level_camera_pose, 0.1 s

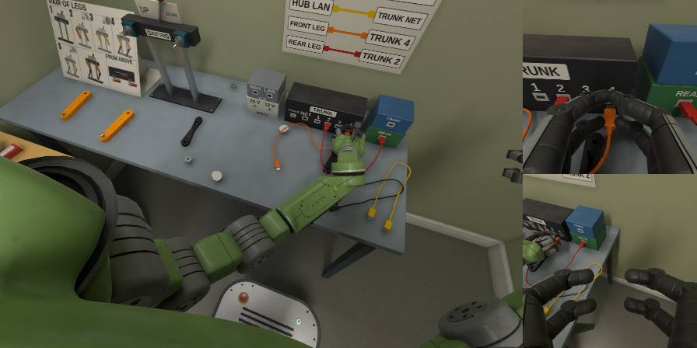R 540 383 276, -3 65 76, 100 0 4, 31, tips 19 -24 131, 18 24 130, -18 23 130, -18 -24 130. L 296 579 536, 30 35 89, 95 0 -32, 0, tips 18 3 145, 18 -6 145, -18 -13 145, -18 13 146. Base. Camera 1400, 0 84 54, 100 0 0
R635596319497565576600500504031t500500500i500500500m500500500r500500500 L574645384530535589595500468000t500500500i500500500m500500500r500500500 B500500500

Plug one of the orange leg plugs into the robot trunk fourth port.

Ri500501500 L574645385530536589595500468000t500474483i500538472m500538475r500461473
